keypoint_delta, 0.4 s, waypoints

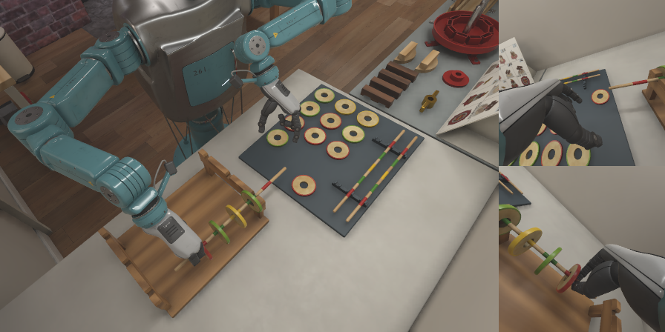R -163 637 211, 0 100 0, 71 0 -70, 0, tips 16 37 124, 16 56 125, 6 44 67. L 35 619 516, -17 95 -27, -93 -6 36, 52, tips 15 -1 125, 15 -92 126, 6 -44 74. Base. Camera 742, -6 83 56, 100 7 0

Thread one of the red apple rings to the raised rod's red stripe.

R484500484500500499500500499t500505498i501495498m500500500 L522537564525515537541508558t500500500i500500500m500500500 B500500500
